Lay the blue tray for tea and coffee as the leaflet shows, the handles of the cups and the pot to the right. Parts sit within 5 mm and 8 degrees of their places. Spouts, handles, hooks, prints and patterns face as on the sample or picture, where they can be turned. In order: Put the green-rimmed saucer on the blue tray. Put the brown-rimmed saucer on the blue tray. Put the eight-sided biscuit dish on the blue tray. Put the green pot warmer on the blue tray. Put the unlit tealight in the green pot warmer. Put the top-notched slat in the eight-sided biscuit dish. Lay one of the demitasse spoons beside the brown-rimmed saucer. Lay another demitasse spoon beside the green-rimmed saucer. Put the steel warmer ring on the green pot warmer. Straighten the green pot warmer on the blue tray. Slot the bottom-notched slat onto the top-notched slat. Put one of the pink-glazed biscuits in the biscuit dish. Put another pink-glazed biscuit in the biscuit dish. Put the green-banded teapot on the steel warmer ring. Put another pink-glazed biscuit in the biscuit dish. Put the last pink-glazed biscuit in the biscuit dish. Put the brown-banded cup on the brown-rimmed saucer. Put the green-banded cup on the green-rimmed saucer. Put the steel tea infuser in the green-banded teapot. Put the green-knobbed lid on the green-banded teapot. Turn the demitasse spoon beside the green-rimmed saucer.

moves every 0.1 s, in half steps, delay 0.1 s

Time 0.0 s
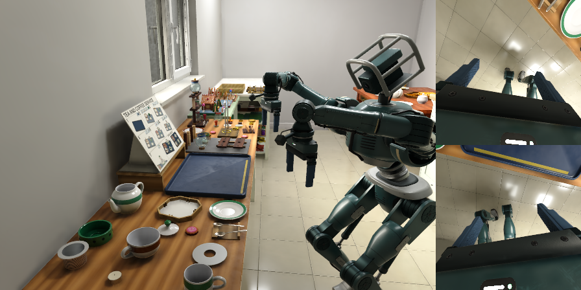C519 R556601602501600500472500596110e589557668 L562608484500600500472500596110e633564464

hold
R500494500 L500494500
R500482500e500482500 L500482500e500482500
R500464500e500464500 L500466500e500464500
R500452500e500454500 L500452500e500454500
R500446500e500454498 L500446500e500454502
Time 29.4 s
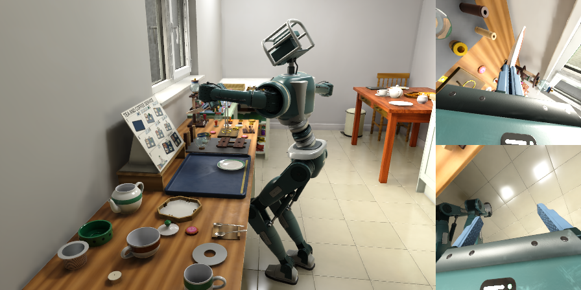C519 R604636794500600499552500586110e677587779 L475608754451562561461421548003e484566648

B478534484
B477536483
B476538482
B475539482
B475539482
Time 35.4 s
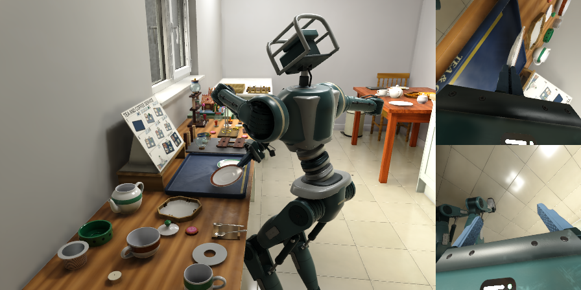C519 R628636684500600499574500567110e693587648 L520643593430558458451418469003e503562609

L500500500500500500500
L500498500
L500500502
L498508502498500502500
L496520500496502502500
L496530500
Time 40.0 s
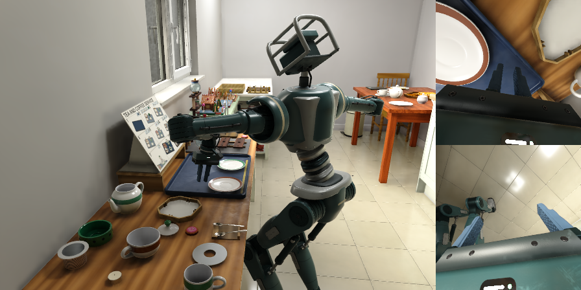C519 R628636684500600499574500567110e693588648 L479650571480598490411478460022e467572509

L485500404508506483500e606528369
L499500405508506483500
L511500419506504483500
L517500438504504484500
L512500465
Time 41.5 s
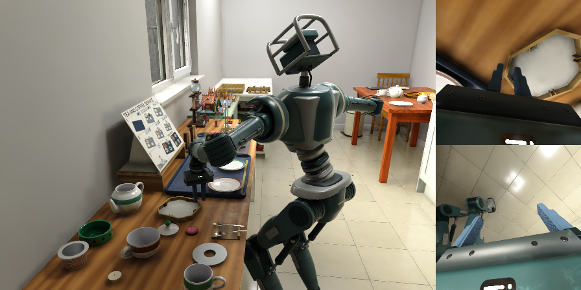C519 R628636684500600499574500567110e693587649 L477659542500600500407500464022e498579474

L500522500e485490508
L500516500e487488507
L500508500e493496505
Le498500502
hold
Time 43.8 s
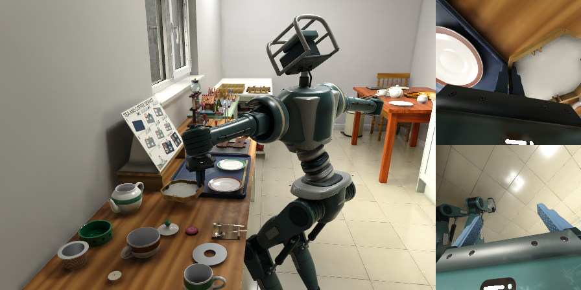C519 R628636684500600499574500567110e693588649 L478651563501600500411500455005e479576491

L506498605500488502500e440482618
L506498603500486500500e452484619
L504500601500486500500
L503502593502488500500
L505508581502490500500
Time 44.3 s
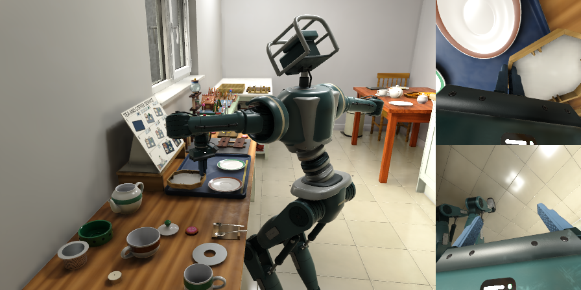C519 R628636684500600499574500567110e693588649 L479650591500600499417500444005e463572522

L504512555
L501514530500498502500
L499510510
L500504502
hold
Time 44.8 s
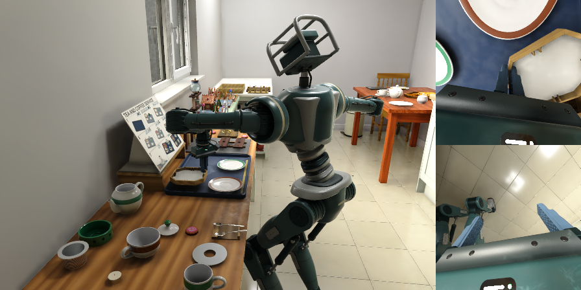C519 R628636684500600499574500567110e693588649 L480653604500600500420500440005e461573537

hold
L500512500
L502524500502500500500
L502528500
L500526498
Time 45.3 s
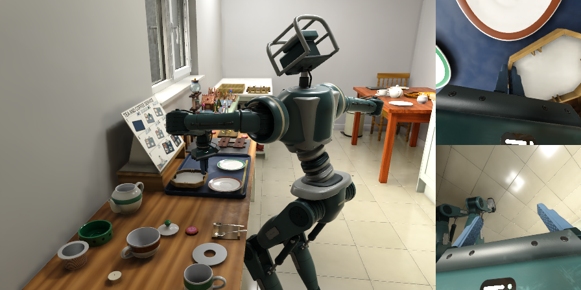C519 R628636684500600499574500567110e693588649 L480657604500600501420501440005e461575537

L500522500
L500516500
L500508500
hold
hold
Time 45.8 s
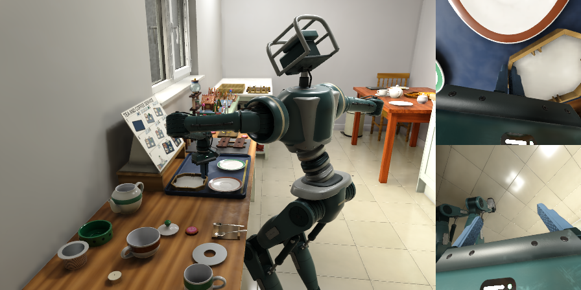C519 R628636684500600499574500567110e693588649 L480661604500600500420500440005e461577538

L500500500500500500511
hold
hold
hold
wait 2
L500474500
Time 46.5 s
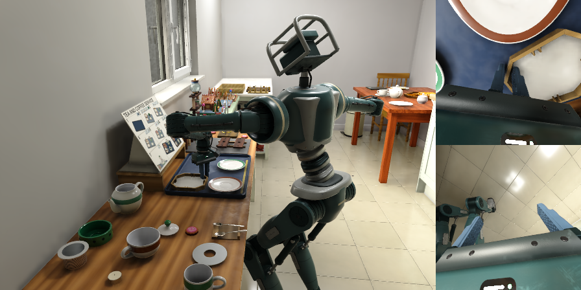C519 R628636684500600499574500567110e693588649 L480661604500600500420500440016e461577538

L498446500500500500506
L491432491e501464472
L483432476
L465444456500498500500
L449462436
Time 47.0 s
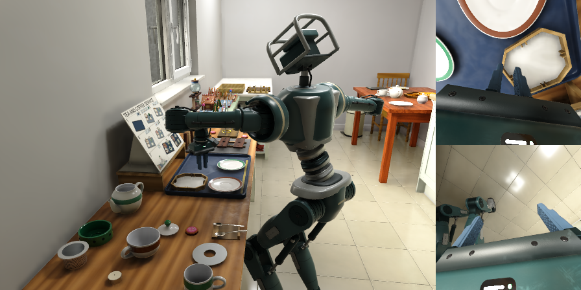C519 R628636684500600499574500567110e693587649 L477647601500600501420500440022e461571532

L438474422500496500500
L435482416498496500500
L435484416498496500500
L433486416
L431486416500496500500
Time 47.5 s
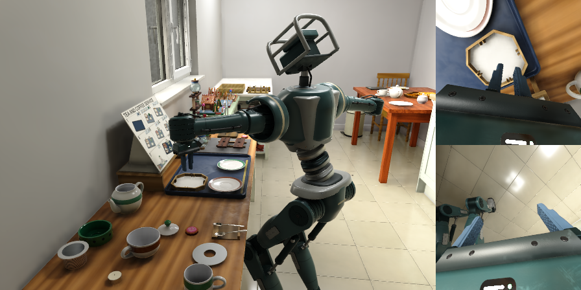C519 R628636684500600499574500567110e693587648 L461640579500600501422501437022e468572508

L433486414
L433484414498496502500
L431484416498496502500
L431486416500496500500
L433486416500496500500
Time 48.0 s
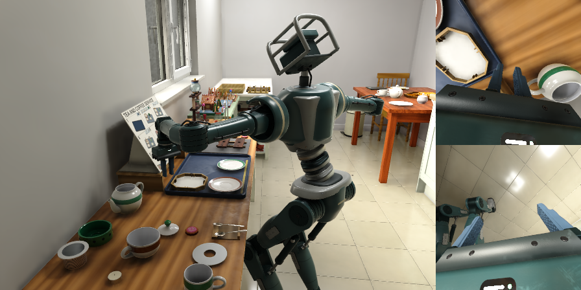C519 R628636684500600499574500567110e693587648 L443636556500600500424500435022e478575492

L433486416e523512478
L433490416498496502500e518512484
L433494416e511508491
L433498414500496500500
L433502414500496500500
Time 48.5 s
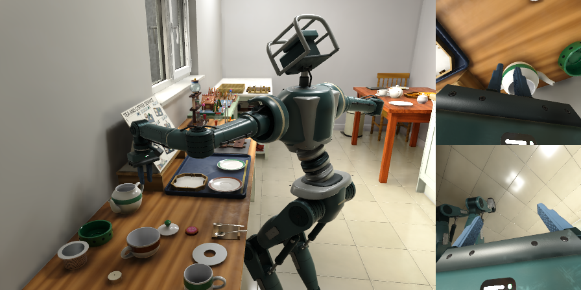C519 R628636684500600499574500567110e693587649 L425633533500600501426501432022e483577486

L431506416
L433514420498498502500
L435524420498496502500
L440540427
L445554433500498500500
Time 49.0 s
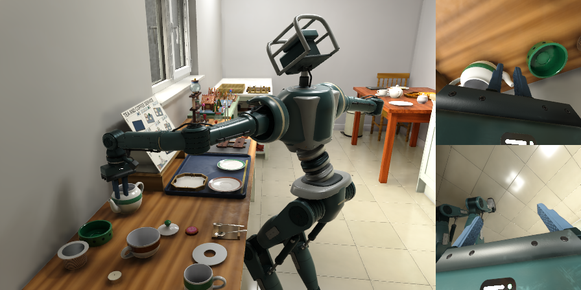C519 R628636684500600499574500567110e693587649 L408637510501600501429501430022e480575489

L456556447500498500500
L468550462498498502500
L482532482
L493512495
hold
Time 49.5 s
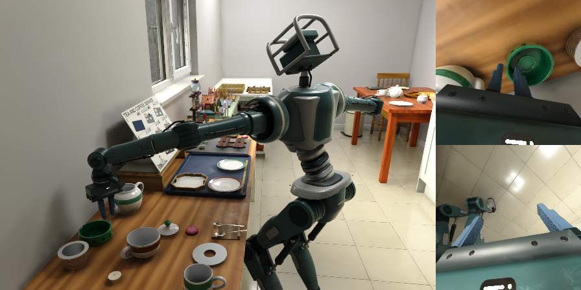C519 R628636684500600499574500567110e693587649 L399649500501600501430501429022e472576501

hold
hold
L500514502
L500530504
L500538504500500502500
L500538502
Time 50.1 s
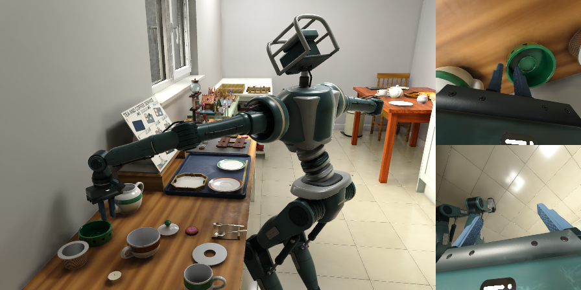C519 R628636684500600499574500567110e693587649 L399652500501600500430501429022e471577502

L500532500
L500528500
L500522500
L500516500
L500508500
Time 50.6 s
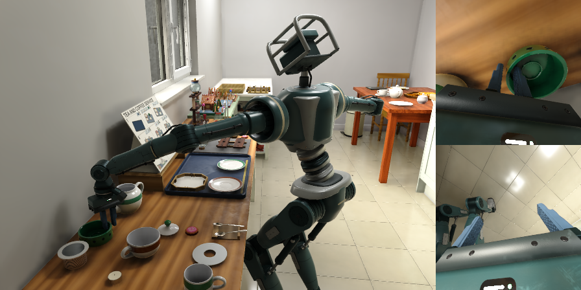C519 R628636684500600499574500567110e693587649 L399660500500600500430500429022e470580505

hold
L500500500
hold
L500500500500500500478
hold
hold
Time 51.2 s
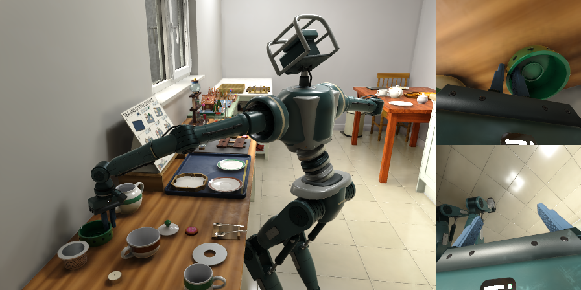C519 R628636684500600499574500567110e693587649 L399661500500600500430500429012e469580505

hold
hold
hold
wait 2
L500472500
L502442502500500500500
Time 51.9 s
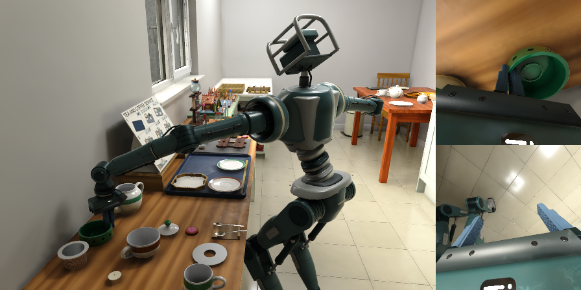C519 R628636684500600499574500567110e693587649 L399661500500600500430500429005e469580505

L511420507500502500500
L520412516500506500500
L535412528500510500500
L548416538500514498500
L561430547500520500500e544514453
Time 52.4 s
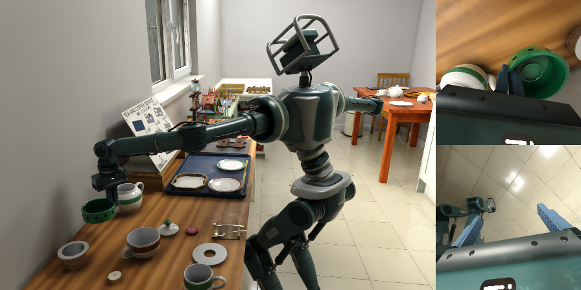C519 R628636684500600499574500567110e693587649 L405639505500600500426500433005e477575493

L570446558500522500500e539518460
L575468567500524498500e536520468
L578482573500526498500
L580492578500528498500
L579494582500528498500
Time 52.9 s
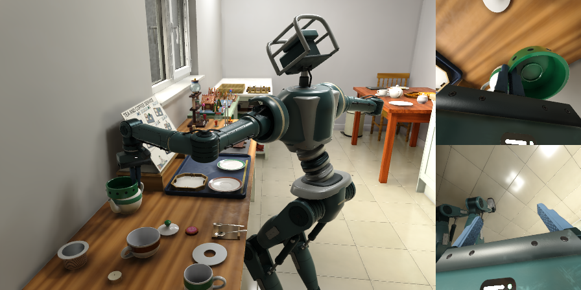C519 R628636684500600499574500567110e693587649 L424628522499600500413499450005e487579483

L577496583500528498500
L575496585500528498500
L572496589500528498500
L570496591500528498500
L566496590500528498500
